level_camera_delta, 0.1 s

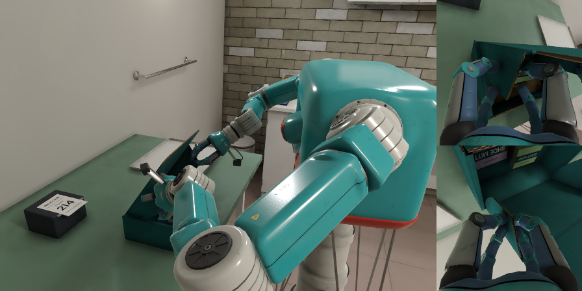R -66 452 920, -80 55 -24, -48 -82 -30, 13, tips 0 -14 122, 9 0 123, 0 13 123, -12 0 123. L -145 452 700, -47 56 68, -17 -81 56, 48, tips 0 28 123, 28 0 123, 0 -34 124, -28 0 123. Base. Camera 605, 1 40 92, 100 -2 0

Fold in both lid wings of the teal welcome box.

R500500500500500500487t500501500i496500498m500497499r505500498 L517496486497509501533t500519500i519500500m500482499r481500500 B500500500
